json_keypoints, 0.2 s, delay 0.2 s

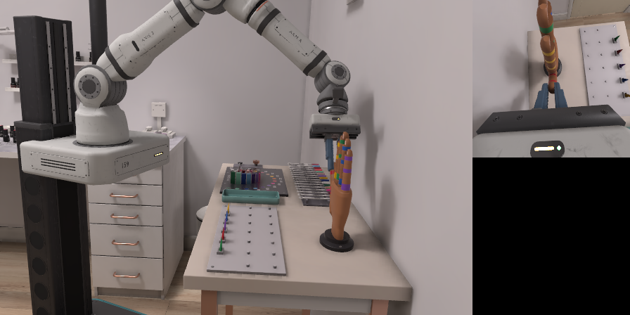R 721 29 145, 20 -46 -87, -93 -38 -2, 12. Base. Camera 872 -884 361, -39 89 -22, 91 41 3
{"arm": {"points": [696.7, 83.7, 249.5, 735.3, 34.8, 145.7, 706.1, 22.9, 145.2]}, "base": [0.0, 0.0, 0.000]}

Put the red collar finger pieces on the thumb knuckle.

{"arm": {"points": [699.5, 76.8, 237.0, 732.8, 25.8, 133.1, 714.2, 18.3, 132.8]}, "base": [0.1, 0.0, 0.000]}
